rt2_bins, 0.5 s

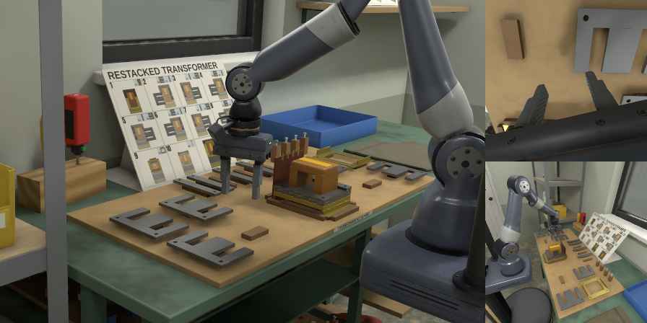R 425 204 953, -1 0 -100, 95 32 -1, 55. Base. Camera -356 1169 1375, 60 -75 -28, -77 -64 6

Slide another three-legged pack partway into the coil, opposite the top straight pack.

0 184 171 117 126 127 69 127 128 128 128
